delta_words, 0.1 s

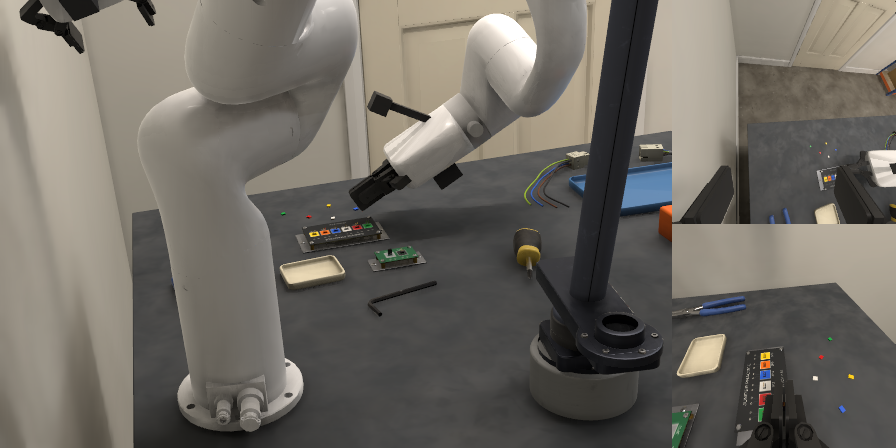R 9 455 1141, -85 51 -12, -11 5 99, 2. L -300 198 1124, 16 76 63, 96 -26 7, 89. Camera 508, -3 40 92, 100 8 0

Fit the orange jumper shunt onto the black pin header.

R right 6 up 1 away 1 tipaway 1 ccw 4 tipleft 10 close 2 L right 0
